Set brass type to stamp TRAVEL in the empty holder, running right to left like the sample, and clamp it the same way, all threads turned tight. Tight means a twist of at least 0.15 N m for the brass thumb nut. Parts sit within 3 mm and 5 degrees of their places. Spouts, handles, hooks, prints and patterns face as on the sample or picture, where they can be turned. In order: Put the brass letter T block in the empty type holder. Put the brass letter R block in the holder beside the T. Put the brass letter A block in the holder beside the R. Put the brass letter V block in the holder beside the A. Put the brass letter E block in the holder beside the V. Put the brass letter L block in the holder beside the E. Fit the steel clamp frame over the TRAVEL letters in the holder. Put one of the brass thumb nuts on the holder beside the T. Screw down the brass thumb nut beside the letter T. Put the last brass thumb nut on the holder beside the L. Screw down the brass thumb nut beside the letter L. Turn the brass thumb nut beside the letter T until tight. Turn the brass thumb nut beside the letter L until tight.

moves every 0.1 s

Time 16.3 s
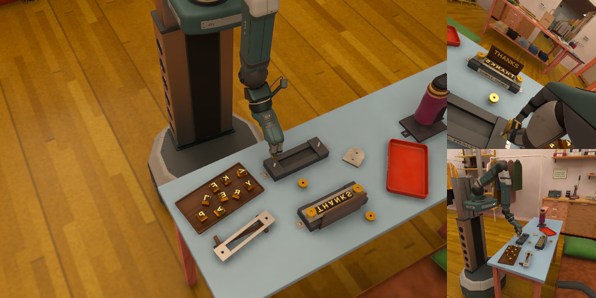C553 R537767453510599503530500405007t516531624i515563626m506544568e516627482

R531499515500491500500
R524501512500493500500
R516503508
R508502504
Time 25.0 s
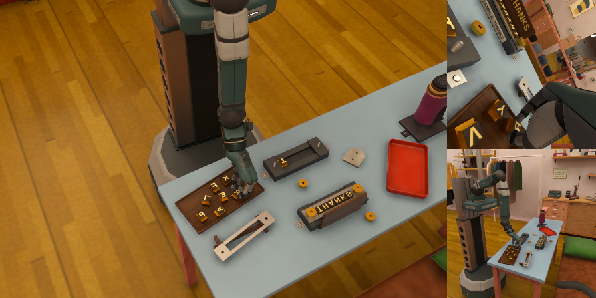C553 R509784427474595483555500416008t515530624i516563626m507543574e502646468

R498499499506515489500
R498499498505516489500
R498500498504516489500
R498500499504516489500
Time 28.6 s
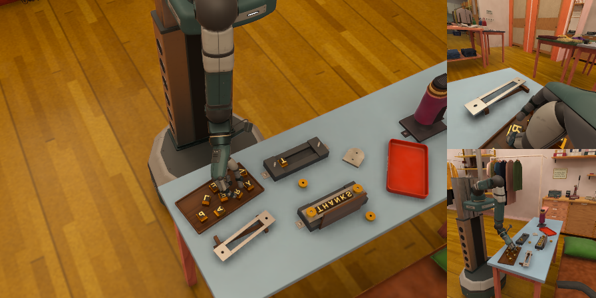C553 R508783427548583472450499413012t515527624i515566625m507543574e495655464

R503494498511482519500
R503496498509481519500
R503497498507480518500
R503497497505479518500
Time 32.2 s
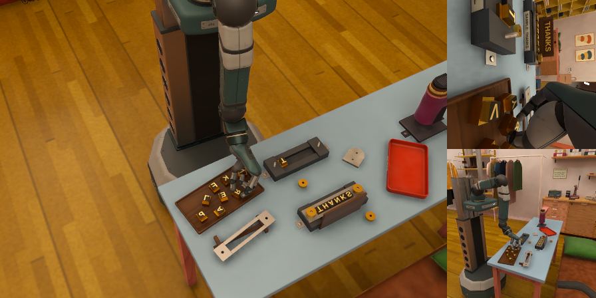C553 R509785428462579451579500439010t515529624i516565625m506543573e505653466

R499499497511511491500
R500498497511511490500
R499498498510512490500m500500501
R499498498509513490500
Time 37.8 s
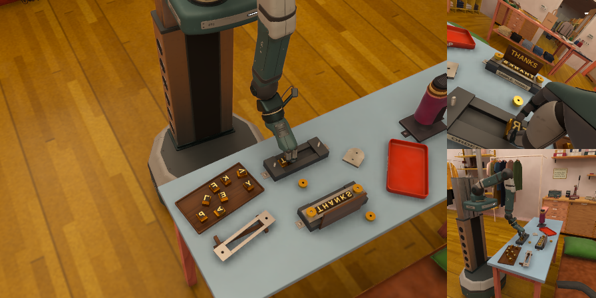C553 R548780456518598505529500404008t515531624i516564625m507544568e527641480

R500506500
R500506500
hold
R498501499
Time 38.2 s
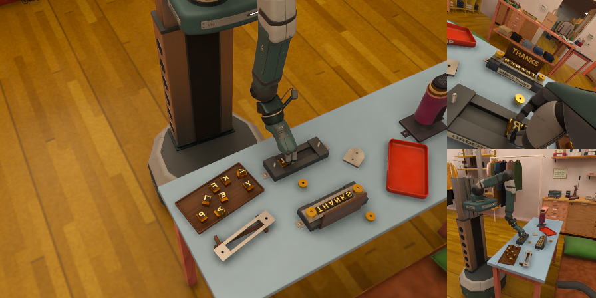C553 R548782456518598505530499404008t515531624i516564625m507544568e527643479

R497500499500501500500
R497501499
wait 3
Rt500502500i500499500
Rt500499500i500501500
R500499500t500498500i500502500
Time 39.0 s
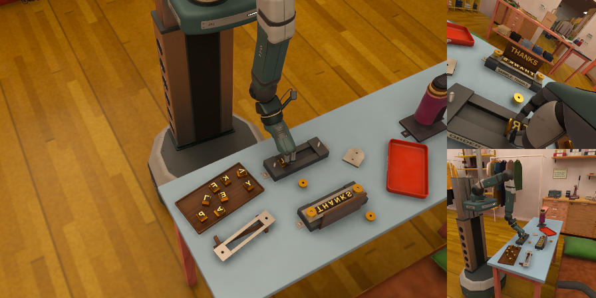C553 R547783456518598505529499404009t516530624i516564625m507544568e527644478

R500497500t500496500i500504500
R498490499501501500500
R496484497500502499500t500496500m500500502
R489484492500507497500i500502500m500499504
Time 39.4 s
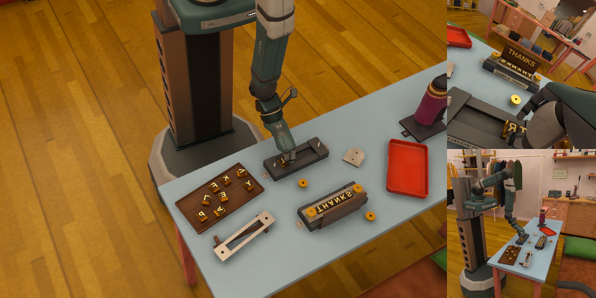C553 R547779455519598505527500404014t515526624i516568625m507544568e526640479

R480488487500512495500m500499505
R474494483499515493500t500499500i499501500m500500504
R472499481499516493500
R471502481499517492500m500500502
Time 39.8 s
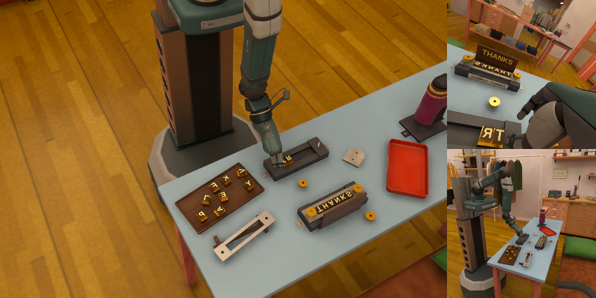C553 R538776449528596500508498400017t515525624i515569625m507544573e518639476

R470502481499517492500
R469502480498517492500
R469501480498516492500
R469502481497516492500
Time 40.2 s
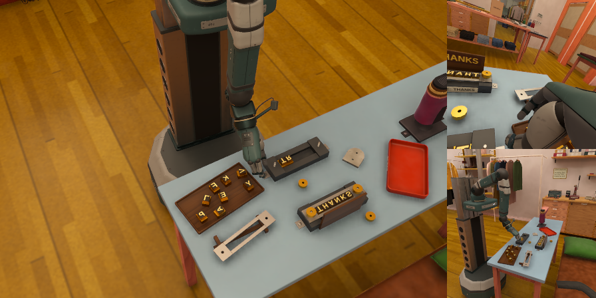C553 R526776440538592490483496402016t515525624i515569625m507543574e509642471

R469502480497516492500
R468502480497516491500
R468502480497516491500
R467502480497516491500
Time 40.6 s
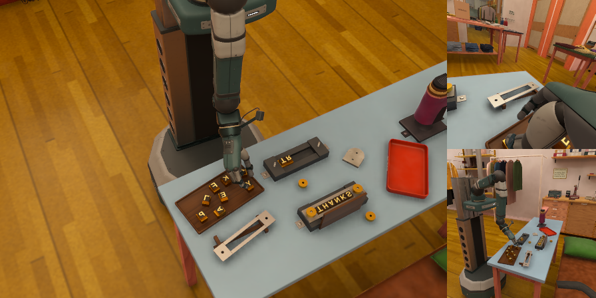C553 R514777431545586477460496408016t515525624i515569625m507543574e500646467

R467502480497516491500
R468502479496515491500
R469502480496514492500
R473502484496512493500
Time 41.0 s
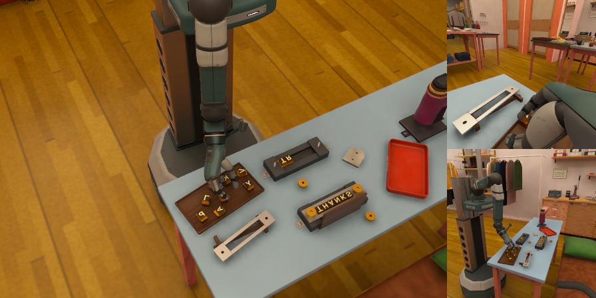C553 R502778422550578463441499419016t515525624i515569625m507543574e491651465

R478501487497509494500
R487501493498505497500
R495500497499502499500
hold
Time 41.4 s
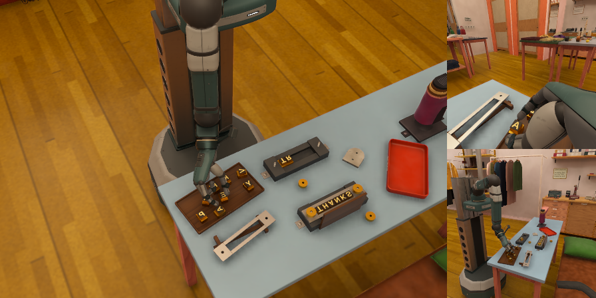C553 R496778418550574456434500425016t515525624i515569625m507543574e487653464

hold
R497506492499501499500
R496512484499502499500t500504500i500496500m500500499
R497517486t500499500i500501500m499500500
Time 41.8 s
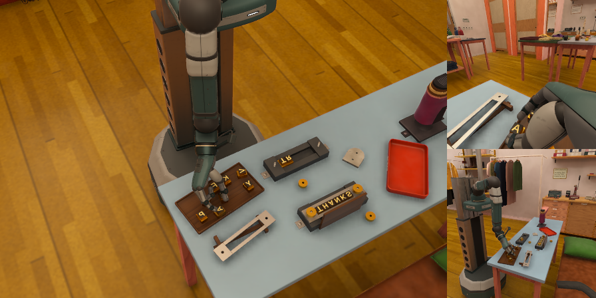C553 R496781414550573454433500426014t515526624i515568625m507543574e487656464

R498516493t500503500i500497500m500500499
R499510498t500499500i500501500m500500501
hold
R499500500i500501500
hold
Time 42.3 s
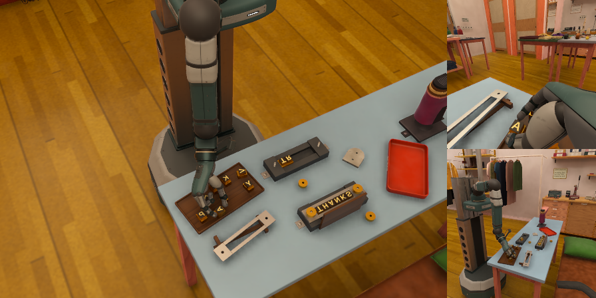C553 R495785413550573454433500426015t515526624i515569625m507543574e486660463

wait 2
Rt500504500i500496500
hold
Rt500500501i500499500
Rt499500500i500499500m500500499
Rt500499500m500501500
Rt500501500m500500499
Ri500499500
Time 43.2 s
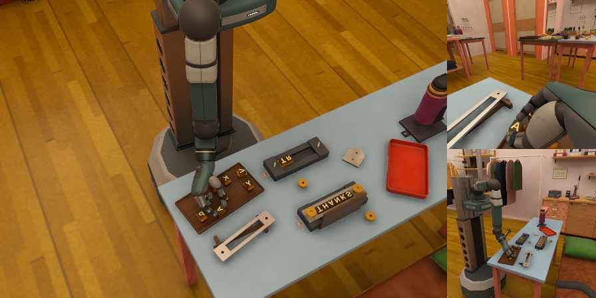C553 R495785413550574454433500426011t515528624i515565625m507543574e486660463

Rt500501500m500500499
R501500500501499501500m500500501
R501500499504496505500t500501500i500499500m499500500
R501499498507493509500t500501500
R501498497509490511500m500500499
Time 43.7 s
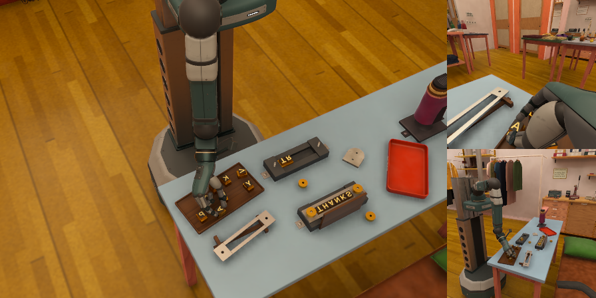C553 R495785413547579461437499422010t515529624i516564625m506543574e486658463

R502498497510489512500m500500501
R502498498509488512500
R501498498508487512500
R501499498507486512500
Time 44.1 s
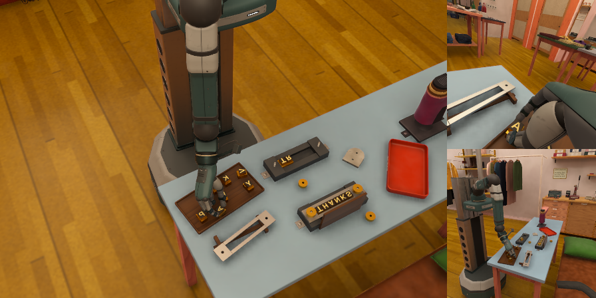C553 R496785413537590479451500413010t515529624i516564625m506543574e487652465

R502499497506486512500
R502499498505486512500
R502499498504485512500
R502499499504485512500t500501500
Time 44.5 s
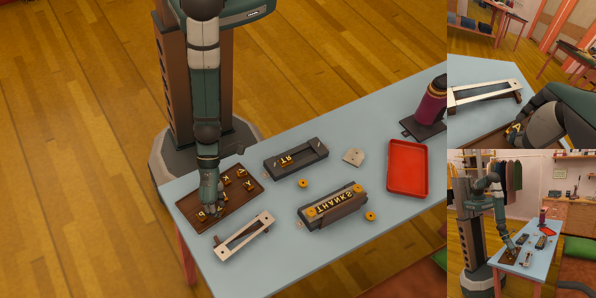C553 R496785412524597492470499405010t515529624i516564625m506543574e488649465

R502499499503485511500
R503499499503485511500
R503500499502484511500
R503500499501484511500
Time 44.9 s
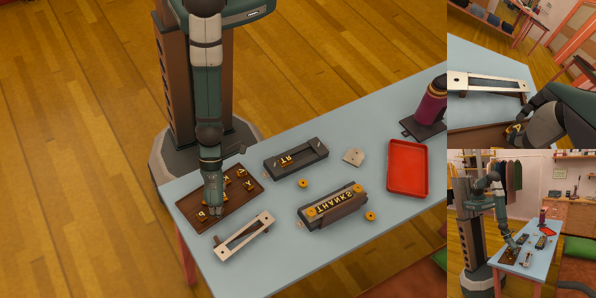C553 R496784412508600499492500400010t515529625i515565625m506543574e489648466

R502500500500485510500i499499500
R502500500500487509500
R501500500500491506500t500502500
R501500500500495503500t500502499
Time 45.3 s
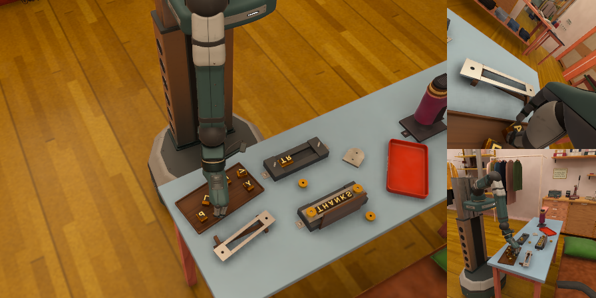C553 R496785412496600500511500401010t515529625i515565626m506543574e490647466

Ri500498499
Rt500503499
hold
Ri500498500
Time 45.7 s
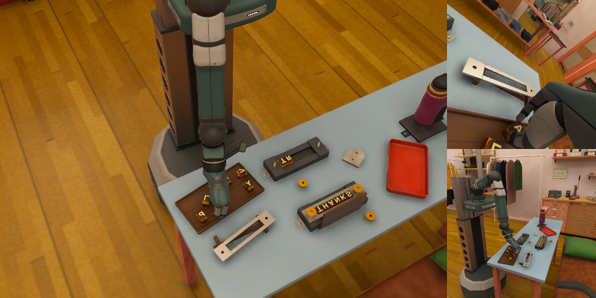C553 R496785412495600500512500401010t515529624i515565625m506543575e491647466

Rt500502500
R499499500499498501500t500501500i500499500m500500499
R498500500499494504500m500500498
R498500501499490507500
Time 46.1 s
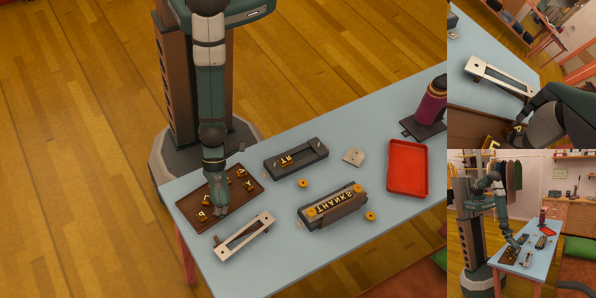C553 R495785412491600498517500402010t515529625i515565626m506543573e490647466

R500500501498488509500
R502500501498487509500
R502500501498488508500
hold
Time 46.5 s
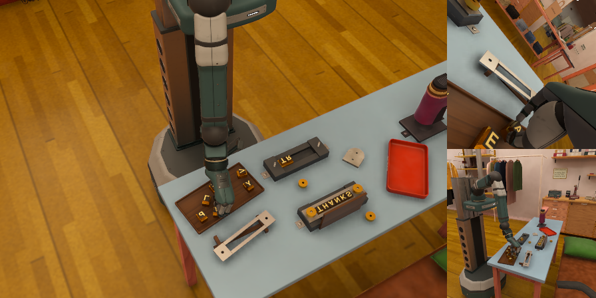C553 R496784412479598493534500406010t515529625i515565626m506543573e492648466

R499500500500502498500
R499500499502509494500
R498500499503512491500
R498499499502514490500
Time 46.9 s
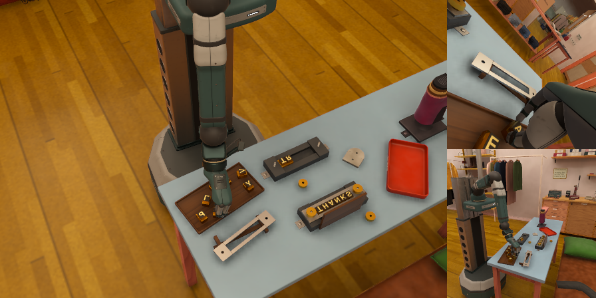C553 R495785412488599497522500402010t515529624i515564625m506543573e491647466

R498499500501514490500
R498500500501513491500t500502500i500499500
R498500500501512492500
R499500500500509494500
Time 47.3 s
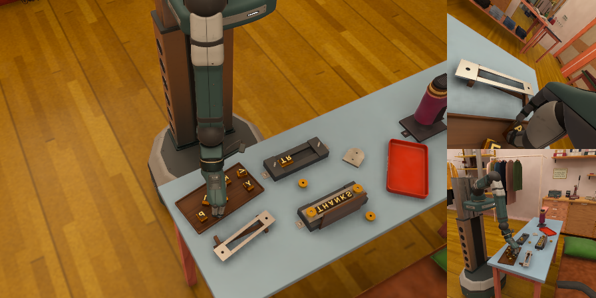C553 R495784412500600500503500400009t515530625i515564626m506543573e490647466

R499500500
hold
hold
hold
R499500500500496503500
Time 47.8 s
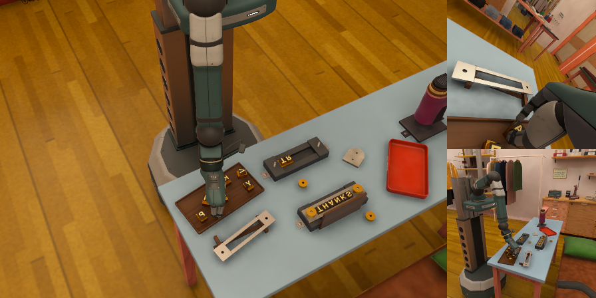C553 R495784412501600500502499400009t515530625i515564626m506543573e489648466

R497500500500492506500
R498500500500489508500
R500500501499487509500
R502500501498486510500
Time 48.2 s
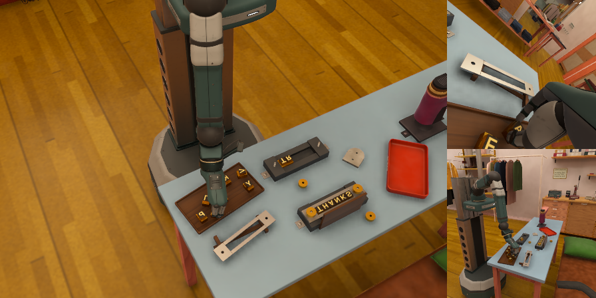C553 R494784412491600498516500401009t515530625i515564626m506543573e490647466

R502500501498486510500
R502501501498488509500
R502500500498491507500
R501500500500498501500
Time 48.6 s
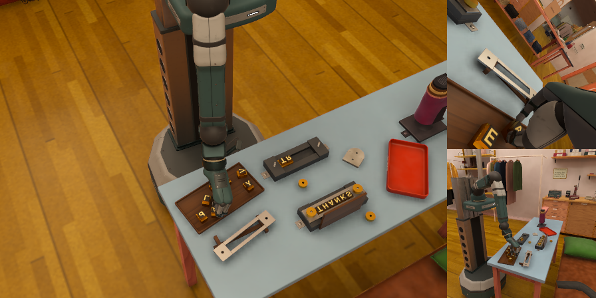C553 R494785412479598493533500406009t515530625i515564626m506543573e491648466

R500500500502506496500
R498500499502511492500
R498499499502513491500
R498500499502514490500
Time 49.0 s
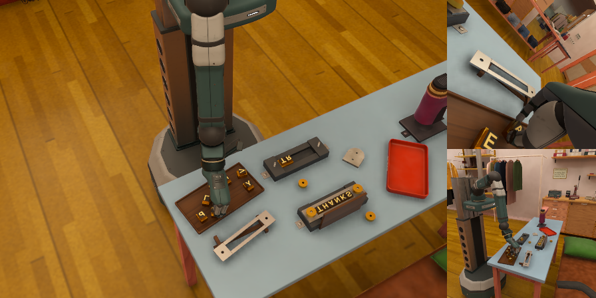C553 R494784412488599497521500402009t515530625i515564626m506543573e490647466

R498500500501514490500
R498500500501513491500
R498500500500510493500
R499500500500506496500
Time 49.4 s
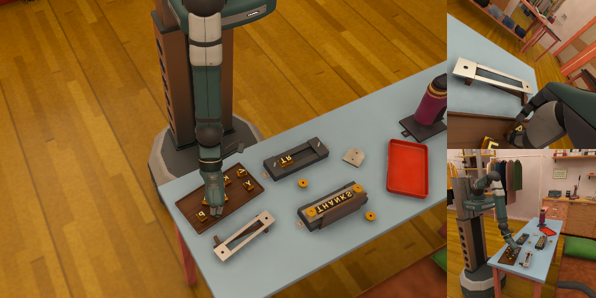C553 R494784412500600500503500400009t515530625i515564626m506543573e489647466

hold
hold
Rt500502499i500497499
Rt501504499i501496499m500500498
